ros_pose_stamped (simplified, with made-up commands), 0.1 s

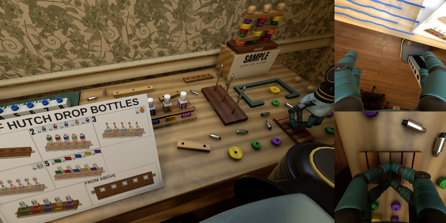R 179 -674 47, 0 0 -100, 97 -22 0, 0, tips 18 -6 131, 19 8 130, -19 7 131, -19 -7 131. L 328 402 242, 0 0 -100, 0 -100 0, 112, tips 19 66 131, 19 -66 131, -19 -66 131, -19 66 131. Base. Head -30 48. Camera 119 -41 519, 58 -34 -74, -51 -86 0
right_pose: {position: {x: 0.1790, y: -0.6744, z: 0.0466}, orientation: {x: 0.782, y: 0.623, z: -0.001, w: 0.001}}
right_gripper: {position: 0.0000}
right_thumb: {thumb_x: 0.0184, thumb_y: -0.0060, thumb_z: 0.1309}
right_index: {index_x: 0.0186, index_y: 0.0077, index_z: 0.1304}
right_middle: {middle_x: -0.0186, middle_y: 0.0066, middle_z: 0.1306}
right_ring: {ring_x: -0.0186, ring_y: -0.0072, ring_z: 0.1305}
left_pose: {position: {x: 0.3279, y: 0.4022, z: 0.2422}, orientation: {x: 1.000, y: 0.000, z: -0.001, w: 0.000}}
left_gripper: {position: 0.1117}
left_thumb: {thumb_x: 0.0186, thumb_y: 0.0661, thumb_z: 0.1311}
left_index: {index_x: 0.0186, index_y: -0.0661, index_z: 0.1310}
left_middle: {middle_x: -0.0186, middle_y: -0.0661, middle_z: 0.1310}
left_ring: {ring_x: -0.0186, ring_y: 0.0661, ring_z: 0.1310}
base: {forward: 0.0000, left: 0.0000, turn_left: 0.000}
head: {pan: -0.531, tilt: 0.830}

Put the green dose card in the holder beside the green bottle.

right_pose: {position: {x: 0.1816, y: -0.6404, z: 0.0808}, orientation: {x: 0.790, y: 0.613, z: 0.000, w: 0.004}}
right_thumb: {thumb_x: 0.0184, thumb_y: 0.0004, thumb_z: 0.1280}
right_index: {index_x: 0.0186, index_y: -0.0014, index_z: 0.1264}
right_middle: {middle_x: -0.0186, middle_y: -0.0024, middle_z: 0.1258}
right_ring: {ring_x: -0.0186, ring_y: 0.0011, ring_z: 0.1264}
left_pose: {position: {x: 0.3279, y: 0.4024, z: 0.2421}, orientation: {x: 1.000, y: 0.000, z: -0.001, w: 0.001}}
base: {forward: 0.0000, left: -0.0001, turn_left: 0.000}
